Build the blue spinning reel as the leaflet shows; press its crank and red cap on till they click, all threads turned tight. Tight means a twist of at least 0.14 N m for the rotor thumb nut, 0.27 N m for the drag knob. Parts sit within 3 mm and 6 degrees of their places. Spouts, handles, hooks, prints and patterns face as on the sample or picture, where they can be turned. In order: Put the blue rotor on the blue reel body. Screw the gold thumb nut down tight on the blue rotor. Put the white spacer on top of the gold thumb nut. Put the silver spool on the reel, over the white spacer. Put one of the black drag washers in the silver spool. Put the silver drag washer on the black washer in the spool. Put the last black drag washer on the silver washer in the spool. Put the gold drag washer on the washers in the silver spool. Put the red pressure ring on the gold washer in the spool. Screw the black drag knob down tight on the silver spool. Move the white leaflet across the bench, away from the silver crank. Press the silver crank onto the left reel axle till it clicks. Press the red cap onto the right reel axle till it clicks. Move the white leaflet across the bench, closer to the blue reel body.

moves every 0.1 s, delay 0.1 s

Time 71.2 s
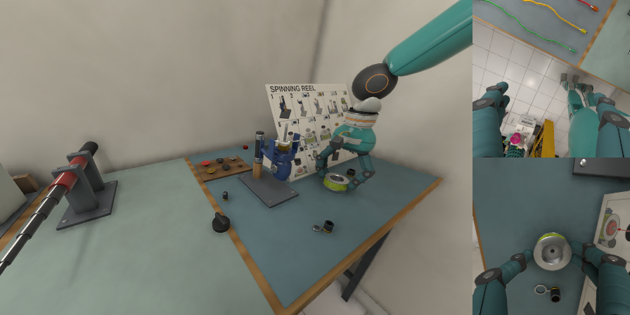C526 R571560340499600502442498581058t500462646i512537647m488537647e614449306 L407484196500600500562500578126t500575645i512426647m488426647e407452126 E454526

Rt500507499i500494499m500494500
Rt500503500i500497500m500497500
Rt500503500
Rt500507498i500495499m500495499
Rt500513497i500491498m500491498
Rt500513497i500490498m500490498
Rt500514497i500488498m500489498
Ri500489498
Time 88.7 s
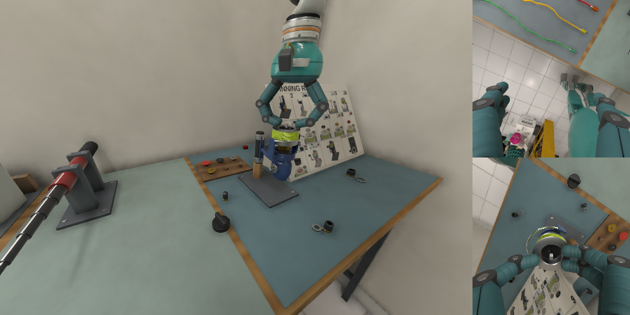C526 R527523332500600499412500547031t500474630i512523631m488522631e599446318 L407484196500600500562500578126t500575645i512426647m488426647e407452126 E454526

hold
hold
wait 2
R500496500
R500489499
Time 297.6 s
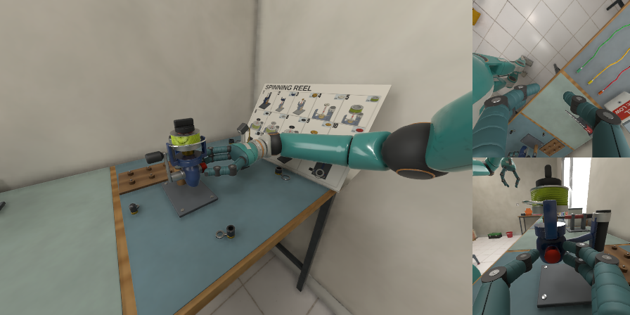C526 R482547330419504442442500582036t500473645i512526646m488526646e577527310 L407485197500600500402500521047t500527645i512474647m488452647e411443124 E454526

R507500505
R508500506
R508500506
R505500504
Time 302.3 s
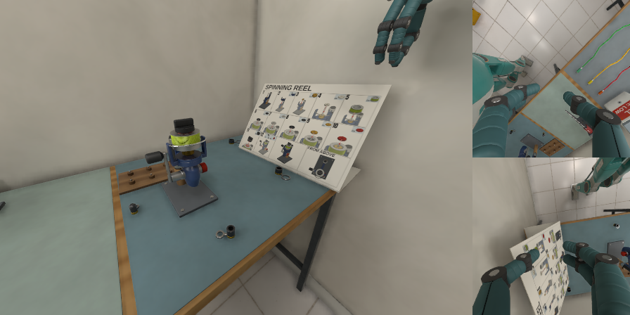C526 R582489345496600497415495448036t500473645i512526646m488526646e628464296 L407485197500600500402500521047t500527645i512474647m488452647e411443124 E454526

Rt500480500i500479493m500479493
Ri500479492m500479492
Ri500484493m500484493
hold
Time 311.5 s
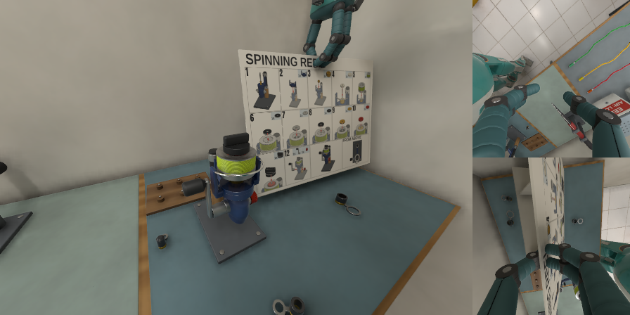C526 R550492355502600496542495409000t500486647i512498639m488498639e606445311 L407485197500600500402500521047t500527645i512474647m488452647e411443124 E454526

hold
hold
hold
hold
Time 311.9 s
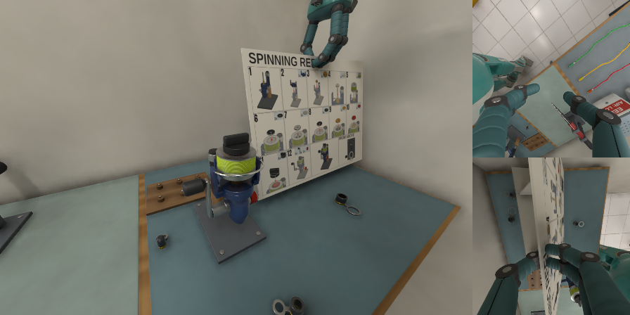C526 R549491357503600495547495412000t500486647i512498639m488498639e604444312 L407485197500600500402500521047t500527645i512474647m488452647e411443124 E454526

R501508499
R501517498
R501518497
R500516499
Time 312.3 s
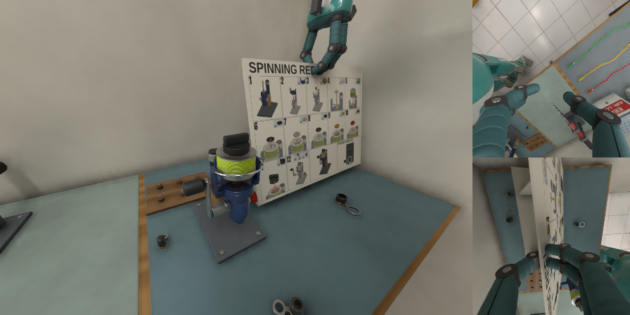C526 R550496356503600495547495412000t500486647i512498639m488498639e605445311 L407485197500600500402500521047t500527645i512474647m488452647e411443124 E454526

R497513506
R493510513
R491509517
R490509517
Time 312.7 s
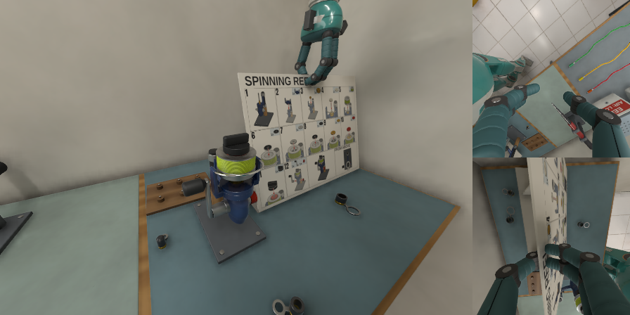C526 R548502360503600496547495412000t500485647i512498639m488498639e603444313 L407485197500600500402500521047t500527645i512474647m488452647e411443124 E454526

R491510516
R492510514
R493509513
R494509512t500505496i500494495m500494495
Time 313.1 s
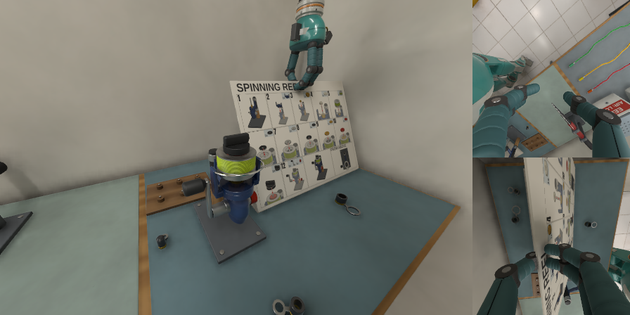C526 R544505366503600495547494412000t500485647i512498639m488498639e594440316 L407485197500600500402500521047t500527645i512474647m488452647e411443124 E454526

R497507507t500508494i500491492m500491492
R499503503t500512492i500488491m500489491
Rt500517490i500487490m500487490
Rt500522490i500485490m500485490
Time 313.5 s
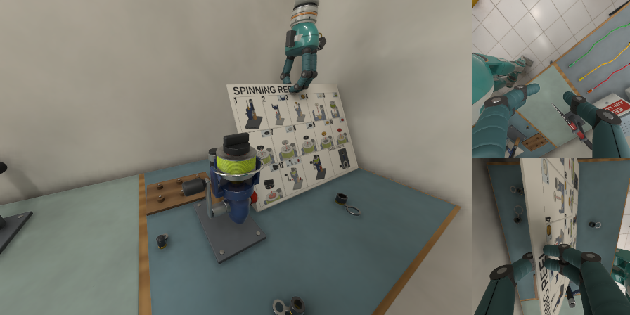C526 R543507369503600495547494412000t500482645i512497636m488497636e590439317 L407485197500600500402500521047t500527645i512474647m488452647e411443124 E454526

Rt500510495i500485491m500485492
Rt500475501i500486493m500486494
Rt500472501i500486494m500487495
Rt500468500i500490496
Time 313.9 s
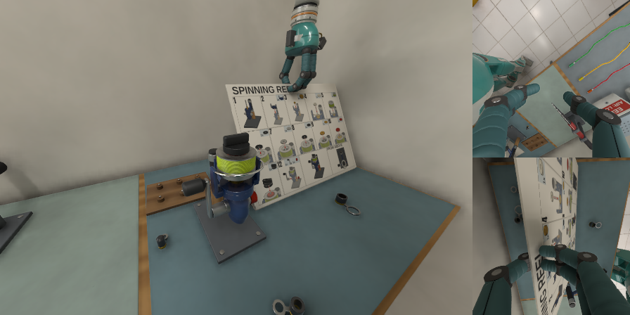C526 R543507369503600495547494412001t500470646i512488632m488488633e590439317 L407485197500600500402500521047t500527645i512474647m488452647e411443124 E454526

Rt500472496i500502503m500502502
R500501500t500491498i500513508m500508504
Rt500504500i500516509m500510505
Rt500509501i500515506m500511504
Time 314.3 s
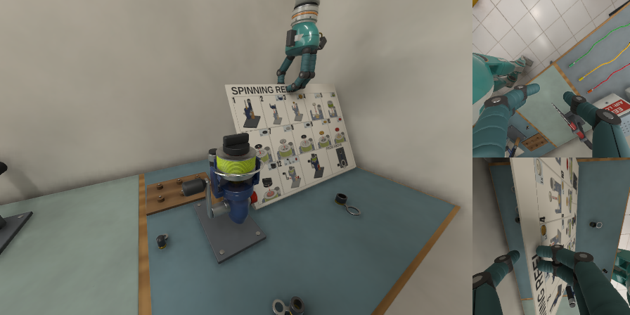C526 R543507369503600496547495412029t500443644i512491635m488489634e591439317 L407485197500600500402500521047t500527645i512474647m488452647e411443124 E454526

Rt500507501i500506501
Rt500505500i500498498m500502501
Ri500495497m500499500
Rt500500501
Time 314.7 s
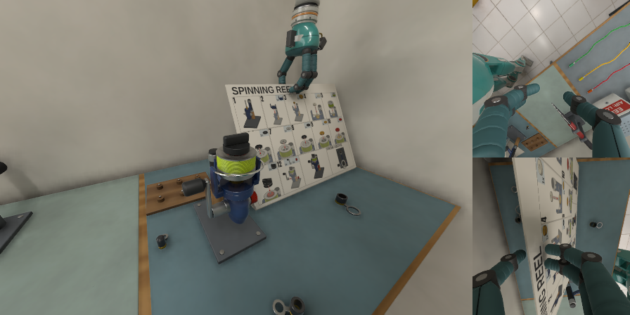C526 R543507369503600496547495412028t500452645i512498638m488496637e591439317 L407485197500600500402500521047t500527645i512474647m488452647e411443124 E454526

Rt500499500
R500499500
R499492500
R499484502i500499500
R496477507
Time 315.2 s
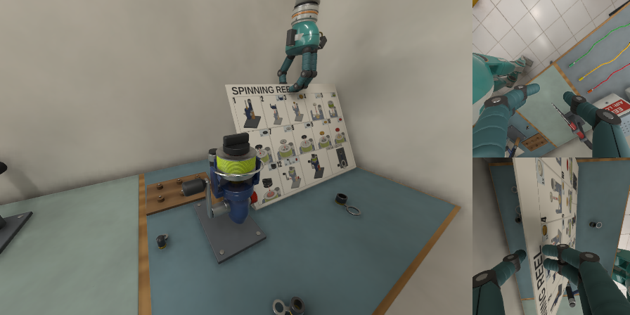C526 R543506369503600496547495412026t500452645i512495636m488495636e591439316 L407485197500600500402500521047t500527645i512474647m488452647e411443124 E454526

R493473512
R493475511
R495482508
R498491504500499500500
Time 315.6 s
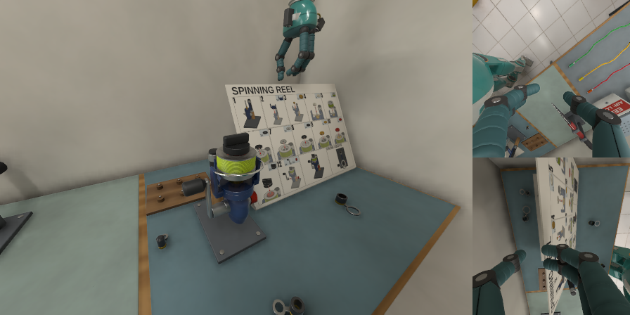C526 R540495373503600496547495412026t500452645i512494636m488495636e585436317 L407485197500600500402500521047t500527645i512474647m488452647e411443124 E454526

hold
R500500500
hold
R500499499t500514500i500521508m500521508
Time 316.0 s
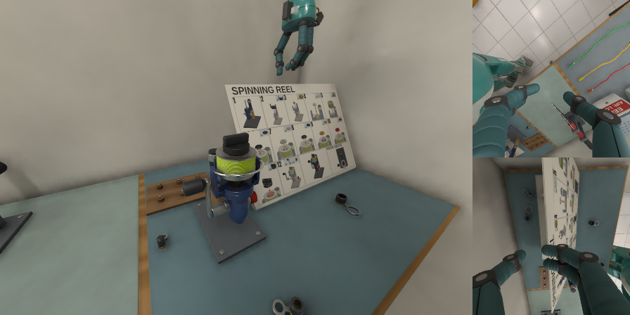C526 R540492374503600496548495412026t500452645i512494636m488495636e583435317 L407485197500600500402500521047t500527645i512474647m488452647e411443124 E454526

R505497492t500510501i500539511m500539511
R510494484t500507500
R517491474i500527503m500526503
R522488465i500513500
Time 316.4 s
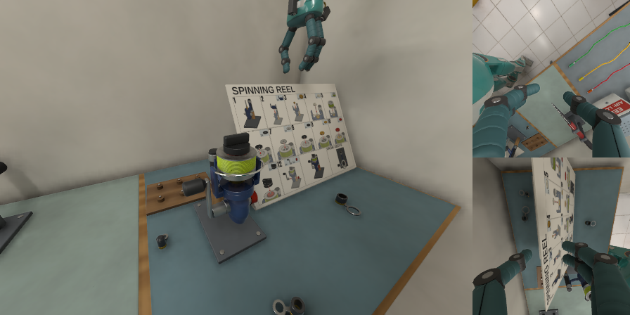C526 R543490369503600496548495412050t500461646i512528647m488529647e588436316 L407485197500600500402500521047t500527645i512474647m488452647e411443124 E454526

R523487462
R522487464
R517490472
R512494481
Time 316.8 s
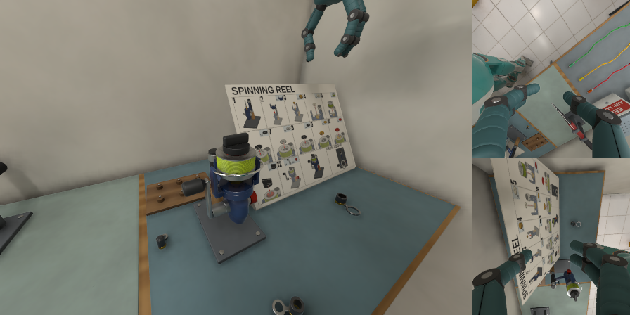C526 R552485353502600496548496412059t500461645i512537647m488537647e606445311 L407485197500600500402500521047t500527645i512474647m488452647e411443124 E454526

R506497490
R502499497
hold
hold
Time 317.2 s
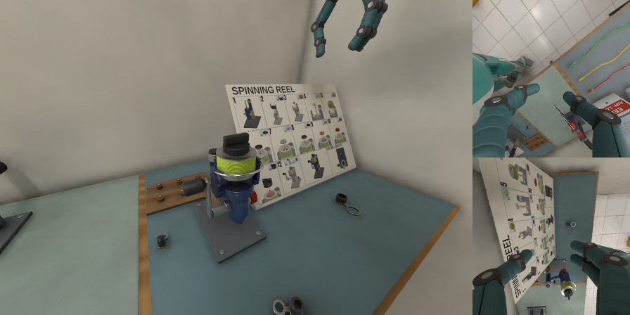C526 R554484350502600496548495412059t500461645i512537647m488538647e610449310 L407485197500600500402500521047t500527645i512474647m488452647e411443124 E454526

hold
hold
hold
hold
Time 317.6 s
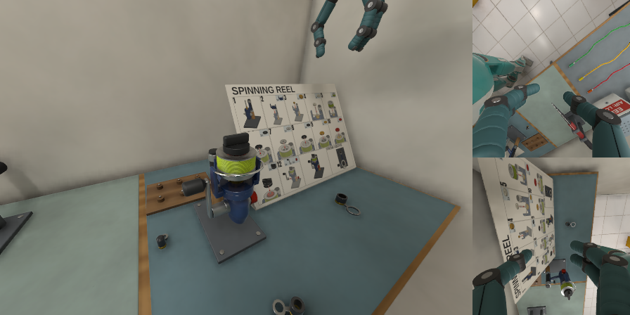C526 R554484350502600495548495412059t500461645i512537647m488538647e610449310 L407485197500600500402500521047t500527645i512474647m488452647e411443124 E454526

hold
hold
hold
hold
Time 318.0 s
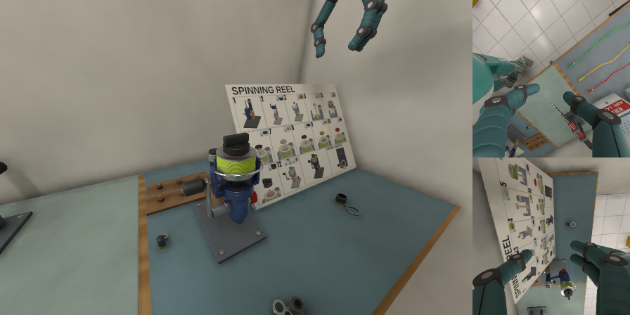C526 R554484350502600495548495412059t500461645i512537647m488538647e610449310 L407485197500600500402500521047t500527645i512474647m488452647e411443124 E454526

done
